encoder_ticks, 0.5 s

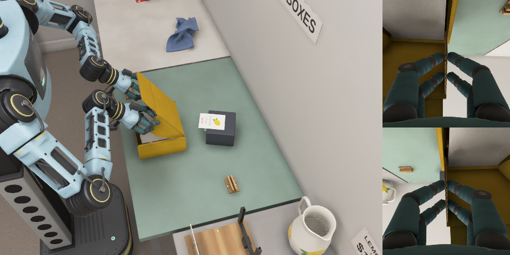R joints 32 37 -77 131 -8 -92 -9, 418 -79 186, 75 -1 -67, 3 100 2, 0, tips 19 -7 130, 19 7 130, -19 7 130, -19 -6 131. L joints 40 40 -84 132 -4 -91 -3, 419 89 186, 74 1 -67, -3 100 -2, 3, tips 19 8 131, 19 -11 131, -19 -10 131, -19 9 131. Torso joints 834. Base. Camera 349 -856 1107, 16 61 -78, 97 -26 0
2414,2465,1175,3533,1956,1000,1948,0,19,-7,130,19,7,130,-19,7,130,-19,-6,131,2506,2504,1098,3545,2007,1007,2011,3,19,8,131,19,-11,131,-19,-10,131,-19,9,131,834,0,0,2048

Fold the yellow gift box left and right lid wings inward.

2415,2464,1173,3529,1957,1003,1946,0,18,2,125,19,-7,123,-19,-7,123,-19,9,123,2506,2504,1098,3544,2007,1008,2011,28,19,22,131,19,-21,131,-19,-21,131,-19,21,131,834,0,0,2048
